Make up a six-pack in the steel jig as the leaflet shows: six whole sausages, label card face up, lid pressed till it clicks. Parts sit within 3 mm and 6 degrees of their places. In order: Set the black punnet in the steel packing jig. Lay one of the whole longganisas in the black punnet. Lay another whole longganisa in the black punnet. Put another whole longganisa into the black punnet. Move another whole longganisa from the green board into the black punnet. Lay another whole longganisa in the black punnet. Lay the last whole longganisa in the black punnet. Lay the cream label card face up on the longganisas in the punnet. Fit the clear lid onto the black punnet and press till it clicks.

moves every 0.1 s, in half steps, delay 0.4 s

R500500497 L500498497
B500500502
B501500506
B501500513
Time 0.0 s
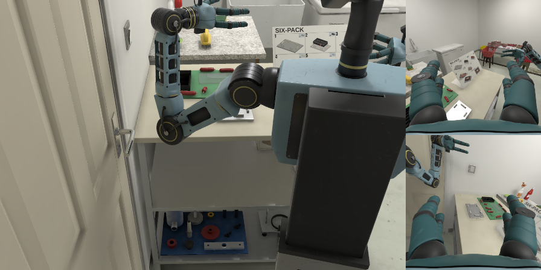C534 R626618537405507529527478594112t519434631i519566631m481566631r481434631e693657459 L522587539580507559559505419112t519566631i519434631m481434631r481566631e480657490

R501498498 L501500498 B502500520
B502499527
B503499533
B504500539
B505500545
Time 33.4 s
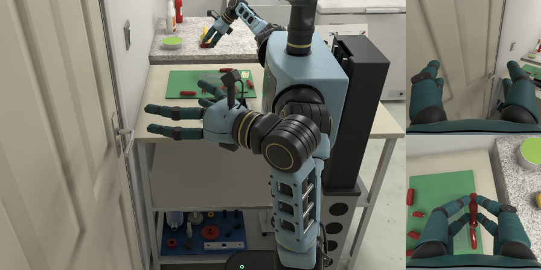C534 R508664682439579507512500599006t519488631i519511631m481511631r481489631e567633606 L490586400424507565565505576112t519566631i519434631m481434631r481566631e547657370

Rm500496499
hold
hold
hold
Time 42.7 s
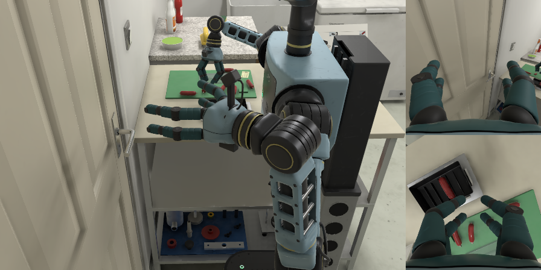C534 R507675608486595474413500549025t519479631i519520631m481521631r481479631e583644598 L490586400424507565565505576112t519566631i519434631m481434631r481566631e547657370

R517506604498548506500
R527510607498548506500e497494503
R533512610499548507500e499492504
R540516613499548507500
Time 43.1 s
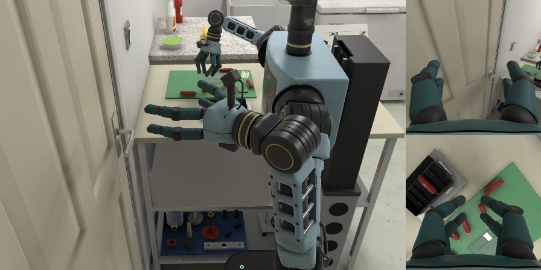C534 R505674622477594475428501569025t519479631i519520631m481521631r481479631e581643599 L490586400424507565565505576112t519566631i519434631m481434631r481566631e547657370

R547518614499548507500
R553520616499546507500
R559522616502546507500
R560524614502546507500
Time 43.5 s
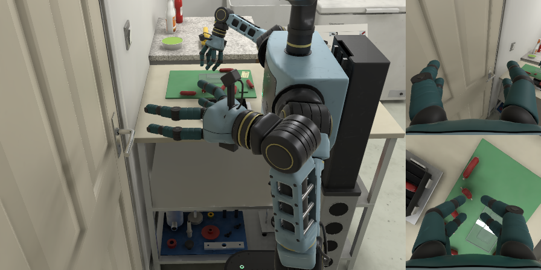C534 R508676641467592481450501587025t519479631i519520631m481521631r481479631e580643600 L490586400424507565565505576112t519566631i519434631m481434631r481566631e547657370

R558522608502544504500
R548518586503534503500
R535512561503524503500
R521508534503514500500
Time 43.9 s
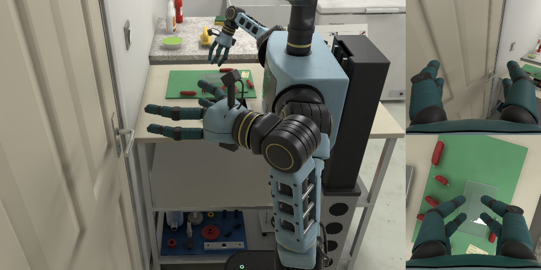C534 R518679663458590490478501598025t519479631i519520631m481521631r481479631e576640602 L490586400424507565565505576112t519566631i519434631m481434631r481566631e547657370

hold
R505500504
hold
hold
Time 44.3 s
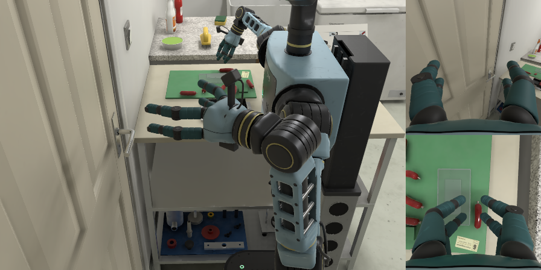C534 R525682677454589498496501600025t519479631i519520631m481521631r481479631e572636604 L490586400424507565565505576112t519566631i519434631m481434631r481566631e547657370

R497510500
R493522502502502501500
R487538502502504501500
R485548503
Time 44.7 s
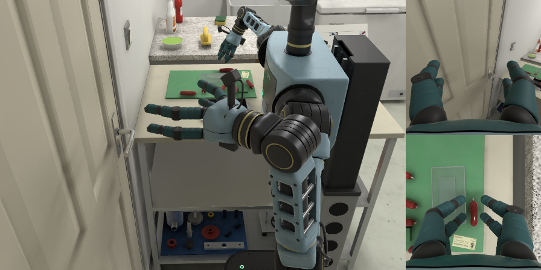C534 R526683679455589500499500600025t519479631i519520631m481521631r481479631e571635605 L490586400424507565565505576112t519566631i519434631m481434631r481566631e547657370

R487548502500504500500
R493544502500504500500
R499532504500510500500
R500520506500516500500
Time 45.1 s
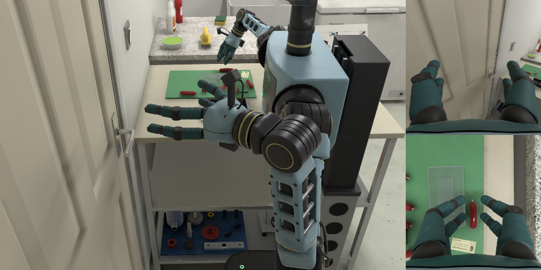C534 R525686679454589500500500600025t519479631i519520631m481521631r481479631e570636605 L490586400424507565565505576112t519566631i519434631m481434631r481566631e547657370

R501512508503518500500
R502508507503516500500
R502508504500512500500
R502508501500508500500
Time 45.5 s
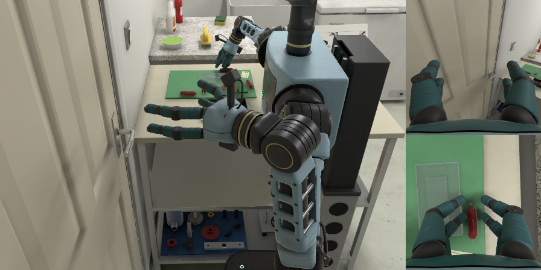C534 R523694680454589501503500600025t519479631i519520631m481521631r481479631e566638605 L490586400424507565565505576112t519566631i519434631m481434631r481566631e547657370

Rr500501500
hold
hold
Rt500506500i500495500m500495500r500505500
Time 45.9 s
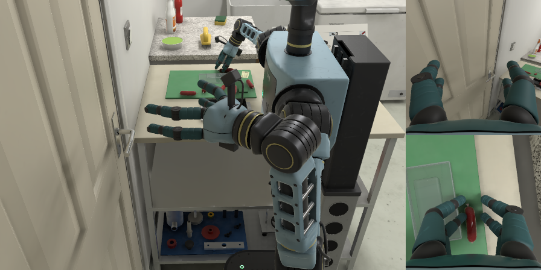C534 R524696681455589506513499599025t519479631i519520631m481521631r481479631e567639604 L490586400424507565565505576112t519566631i519434631m481434631r481566631e547657370

hold
Rt500506500i500495500m500495500r500505500
Rt500505500i500495500m500495500r500505500
Ri500495500m500495500r500505500
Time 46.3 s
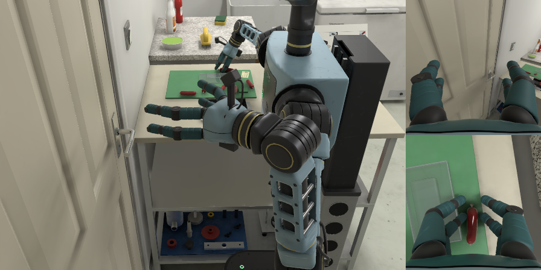C534 R523697681455589507515499599025t519479631i519520631m481521631r481480631e568640604 L490586400424507565565505576112t519566631i519434631m481434631r481566631e547657370

Rt500503499i500497499m500496499r500503499
Rt500506498i500492497m500491497r500509497
Rt500501500i500499501m500497500r500503500
Ri500500501m500497500r500503500
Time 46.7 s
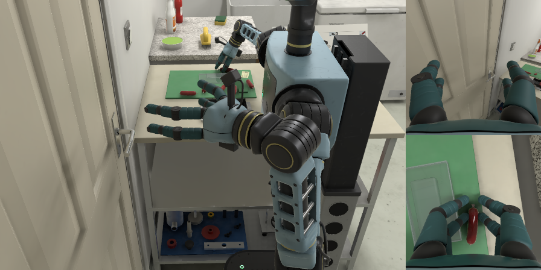C534 R523697681455589507515499599013t519486631i519515631m481516631r481484631e568640604 L490586400424507565565505576112t519566631i519434631m481434631r481566631e547657370

Rm500498500r500502500
hold
Rt500499500m500496499r500504499
hold
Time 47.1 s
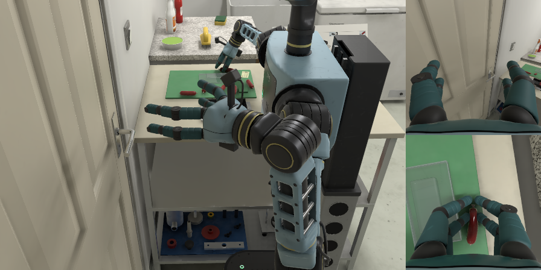C534 R524697681455589507515499599003t519491631i519510630m481513631r481487631e568640604 L490586400424507565565505576112t519566631i519434631m481434631r481566631e547657370

Rm500495499
Rr500504499
R501496498r500505499
R501488498m500496498
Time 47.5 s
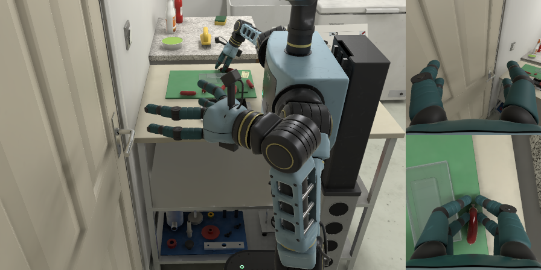C534 R524697681455589507515499599006t519489631i519511631m481513632r481487632e568640604 L490586400424507565565505576112t519566631i519434631m481434631r481566631e547657370

R501476498m500496498
R500454497500502500500e521488503
R495436493500504500500m500496498
R490430484500510503500r500505498
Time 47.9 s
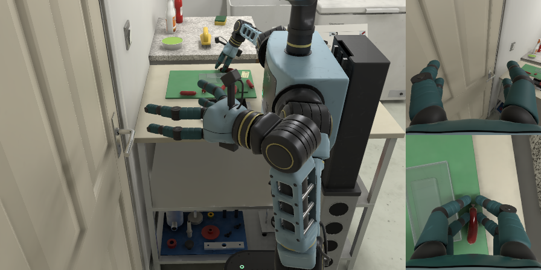C534 R524697681455589507515499599006t519489631i519511631m481512632r481488632e568640604 L490586400424507565565505576112t519566631i519434631m481434631r481566631e547657370

R482434474500518503500m500495498
R473444461500530506500
R465454452500538506500
R460462445502544507500r500504498
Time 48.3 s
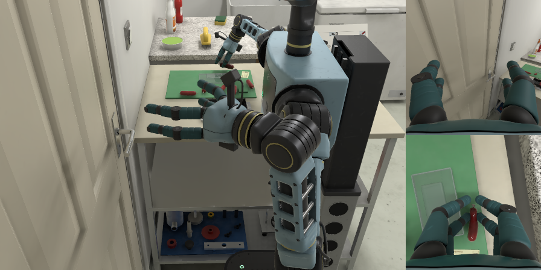C534 R523689681456589508516499599006t519489631i519511631m481512631r481488632e571638604 L490586400424507565565505576112t519566631i519434631m481434631r481566631e547657370

R462468443502546507500
R467472443502546507500
R474474444502546507500
R480478446502546507500
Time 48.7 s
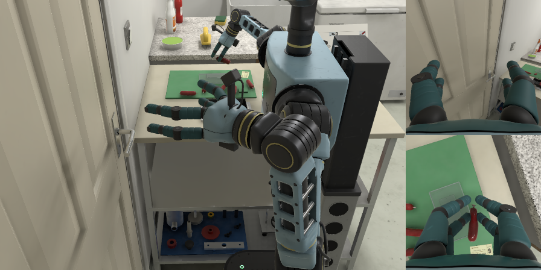C534 R517679674456588519537499593006t519489631i519511631m481512631r481489631e580644599 L490586400424507565565505576112t519566631i519434631m481434631r481566631e547657370

R487480447503548508500e521518479
R495484451503548508500
R505486454503548505500
R516490456505548504500
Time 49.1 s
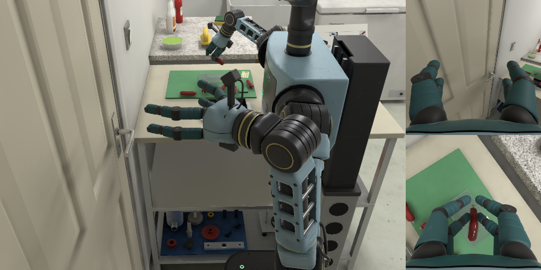C534 R512674665460586533562498579006t519489631i519511631m481512631r481489631e585649594 L490586400424507565565505576112t519566631i519434631m481434631r481566631e547657370

R525492458505548504500
R535496462505548504500
R544500464505546504500m500495498
R553504466504548501500e522514471
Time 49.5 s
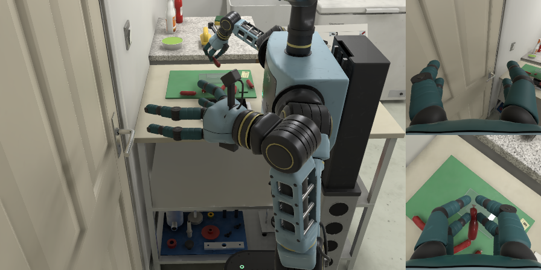C534 R512672658467584544580499561007t519489631i519511631m481512631r481489631e587651591 L490586400424507565565505576112t519566631i519434631m481434631r481566631e547657370

R561506468504548501500e523512470
R569508472504548501500e526512467
R573512473504548501500e524516463
R576512476506548500500e524516463
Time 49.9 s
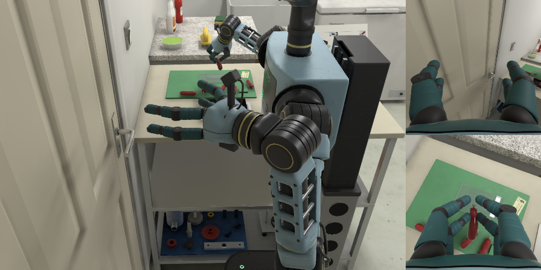C534 R518671651479581555593500536007t519489631i519511631m481511631r481489631e590655586 L490586400424507565565505576112t519566631i519434631m481434631r481566631e547657370

R575512477506544500500m500495499e521514463
R562512482504536498500e518510470
R544508488501526498500
R524506494
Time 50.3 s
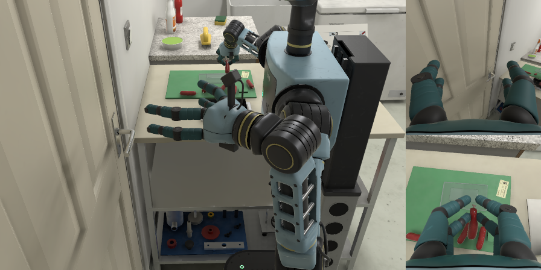C534 R530672646495579561600501508007t519489631i519511631m481511631r481489631e594658580 L490586400424507565565505576112t519566631i519434631m481434631r481566631e547657370

hold
hold
R503500500
hold
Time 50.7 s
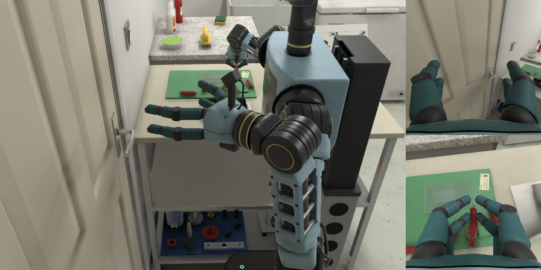C534 R540674643508577563599501487007t519489631i519511631m481511631r481489631e598660574 L490586399424507565565505576112t519566631i519434631m481434631r481566631e547657370

Rr500503499
Rm500496498
hold
hold
